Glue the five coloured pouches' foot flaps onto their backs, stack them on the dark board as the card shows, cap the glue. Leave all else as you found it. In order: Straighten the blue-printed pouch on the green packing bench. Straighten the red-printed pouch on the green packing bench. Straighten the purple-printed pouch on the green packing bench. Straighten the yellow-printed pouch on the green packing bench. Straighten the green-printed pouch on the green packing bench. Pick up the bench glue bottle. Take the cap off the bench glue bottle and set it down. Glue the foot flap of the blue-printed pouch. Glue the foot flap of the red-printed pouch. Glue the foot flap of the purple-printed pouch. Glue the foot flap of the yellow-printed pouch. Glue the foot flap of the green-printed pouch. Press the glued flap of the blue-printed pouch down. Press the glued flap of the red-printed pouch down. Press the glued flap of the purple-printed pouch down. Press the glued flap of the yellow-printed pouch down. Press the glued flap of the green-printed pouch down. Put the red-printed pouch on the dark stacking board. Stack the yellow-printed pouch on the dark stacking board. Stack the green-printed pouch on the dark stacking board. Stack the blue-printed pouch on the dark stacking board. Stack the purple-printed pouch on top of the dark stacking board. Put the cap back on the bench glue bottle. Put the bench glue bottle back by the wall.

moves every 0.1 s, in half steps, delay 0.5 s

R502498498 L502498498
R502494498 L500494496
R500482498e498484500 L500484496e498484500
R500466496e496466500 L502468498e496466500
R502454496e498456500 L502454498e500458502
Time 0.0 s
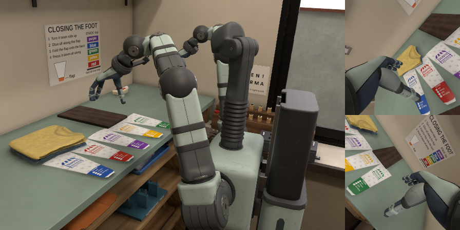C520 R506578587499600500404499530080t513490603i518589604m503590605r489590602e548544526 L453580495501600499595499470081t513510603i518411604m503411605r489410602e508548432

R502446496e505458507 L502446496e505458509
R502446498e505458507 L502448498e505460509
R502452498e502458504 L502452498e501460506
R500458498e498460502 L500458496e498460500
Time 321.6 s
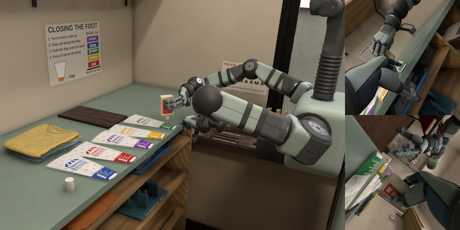C520 R497606567410526465536499407023t514518605i518554606m504553605r489553603e590570598 L521630552469587539554550432061t512510603i513411604m505463563r491466555e530564457

R522468518480522480500 L490450479479504484500t500490501i500507501
R517474510478522478500 L490450477480504482500t500490500i500509500
R513478507478524478500 L488450479478502482500t500489500i500510500
R511480507478524478500 L490454481477502484500t500489500i500510500
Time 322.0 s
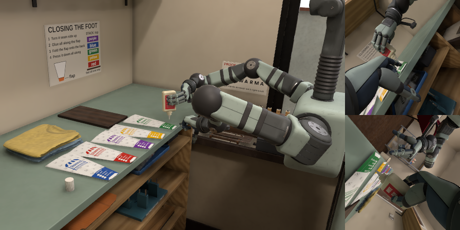C520 R501601574410526465535497406023t513518605i518554606m504553605r489553603e593570602 L521630552469587539554550432060t512510603i513412604m505463563r491466555e530564457

R512480503478524480500 L497470488487502491500t500489500i500510500
R510482503480524480500e530474503 Lt500489500i500511500
R510482501480524480500 Lt500494500
R510480499478524480500 L500498498t500498500i500504500m500500499
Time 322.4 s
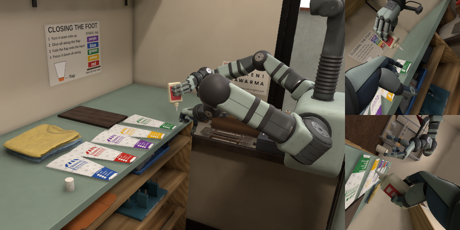C520 R506595581409534475519480404023t513518605i518554606m504553605r489553603e602561605 L520621548480594527556533424044t513499605i513421605m505463563r491466555e534555453

R510482501478524478500t498515497 Lt500502500i500501500
R508482501480522478500 Lt500499500i500503500
R508482499480522480500 Lt500499500i500501500
R508482499480524480500 Lt500494499i500505499r500500499
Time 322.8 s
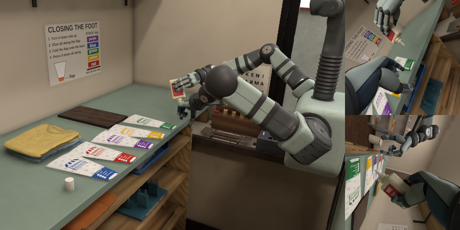C520 R508592583412545485497462407023t513518605i518554606m504553605r489553603e609553605 L518615545488598517557521421025t513486605i513434605m505463563r491466555e537550452

R508482499478524478500 Lt500499500i500501500r501500500
R506482499478524478500 Lt500499500
R506484499478524480500 Lt500496500i500504500r500500499
R508484501480524480500 Lt500499500i500501500m500500501r499500500
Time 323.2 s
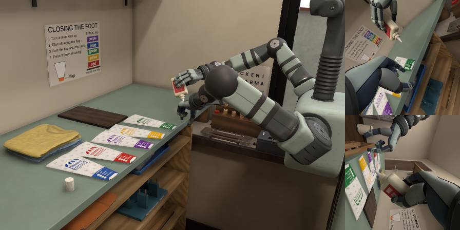C520 R509588584418557491474450417023t512517605i518554606m504553605r489553603e615547604 L518615545488598517557521421021t513484605i513438605m505463562r491466555e537550452

R508482501480524480500t501516496r501498500 Lt500497500i500502500
R508482499478524480500 Lt500501500i500499500r500500501
R506482499478524478500
R506482501480524478500
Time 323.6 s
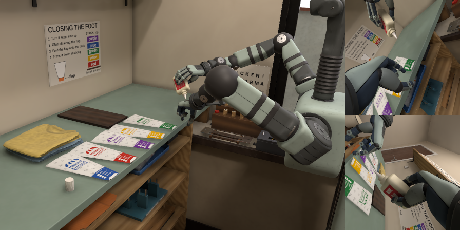C520 R511586584427569495452444433023t511517605i518554606m504553605r489553603e620541602 L518615545488598517557521421017t513482604i513440605m505463562r492466555e537550452

R506482501480524480500
R508484501478524480500
R508484501478524480500
R508482501478524480500
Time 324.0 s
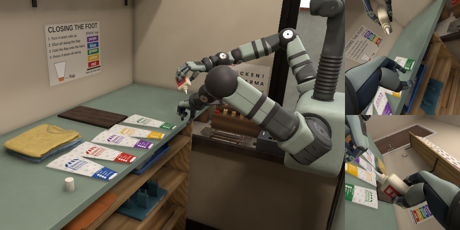C520 R513583584438578495433443453023t512517605i518554606m504553605r489553603e624536598 L518615545488598517557521421014t513479604i513442605m505464563r491466555e537550452

R506484501478524478500
R506484503480524478500
R508484503480522480500
R508484501478522480500t502516497r500497499
